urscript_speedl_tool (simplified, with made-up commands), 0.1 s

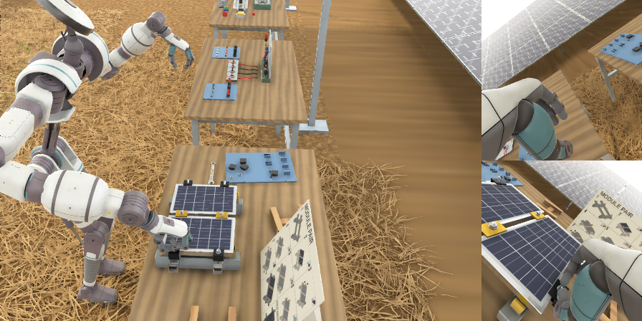R -198 1116 1089, -1 100 0, 98 1 20, 0, tips 24 43 133, 27 71 136, 9 54 87. L -298 942 2272, 0 100 1, -100 0 3, 40, tips 21 -28 153, 33 -89 155, 9 -88 155. Base. Camera 1232, 1 56 83, 100 -2 0

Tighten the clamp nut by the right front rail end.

right: speedl(in_tool([-0.003, -0.001, 0.010, -0.03, -0.07, 1.01]), a=5)
right: rq_move(255)
right: set_thumb([0.000, 0.000, 0.000])
right: set_index([0.000, 0.000, 0.000])
right: set_middle([0.000, 0.000, 0.000])
left: speedl(in_tool([0.000, 0.000, 0.000, 0.00, 0.00, 0.00]), a=5)
left: rq_move(170)
left: set_thumb([0.000, 0.000, 0.000])
left: set_index([0.000, 0.000, 0.000])
left: set_middle([0.000, 0.000, 0.000])
set_base([0.000, 0.000, 0.00])
